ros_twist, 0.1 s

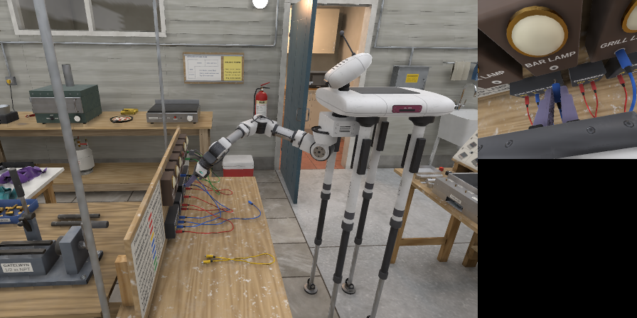R 928 91 242, 64 -1 -77, -4 -100 -2, 12. Base. Camera 806 1383 889, -9 -92 -37, -100 9 1

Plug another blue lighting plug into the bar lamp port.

twist: {linear: {x: 0.000, y: 0.000, z: 0.000}, angular: {x: 0.00, y: 0.00, z: 0.00}}
gripper: {position: 0.000}
cmd_vel: {linear: {x: 0.000, y: 0.000}, angular: {z: 0.00}}
